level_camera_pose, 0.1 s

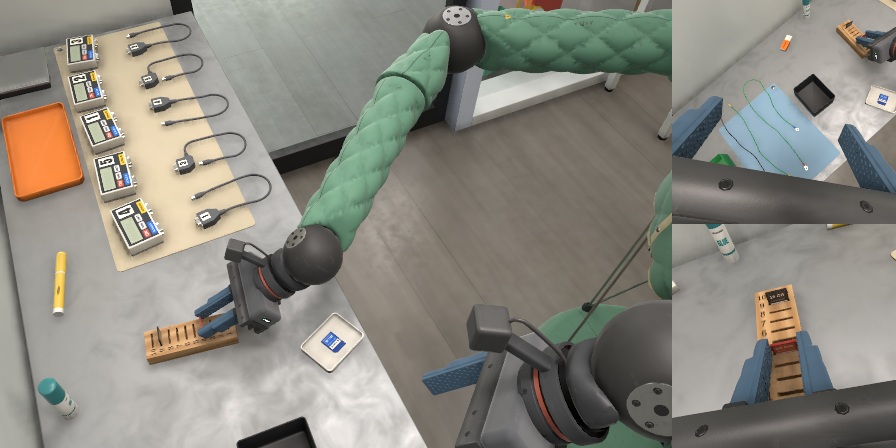R -202 851 470, -81 54 -22, -27 0 96, 25. L 70 520 183, -68 73 7, 42 30 86, 110. Camera 892, 0 79 61, 100 0 0
R450713367419554478473500596025 L517630296432573507542530586110

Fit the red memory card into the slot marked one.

R450713367419554478473500596000
